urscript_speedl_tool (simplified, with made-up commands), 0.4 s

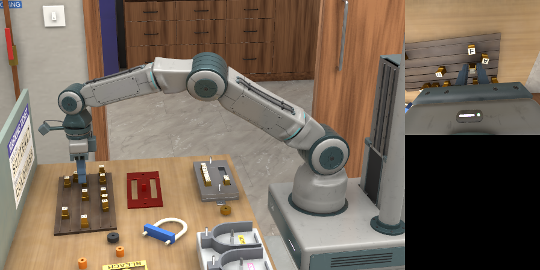R -329 700 1373, 0 100 0, -17 0 98, 21. Base. Camera 737, 0 39 92, 100 0 0

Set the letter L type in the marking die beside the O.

speedl(in_tool([0.000, 0.002, 0.001, -0.02, 0.00, 0.00]), a=5)
rq_move(255)
set_base([0.000, 0.000, 0.000])
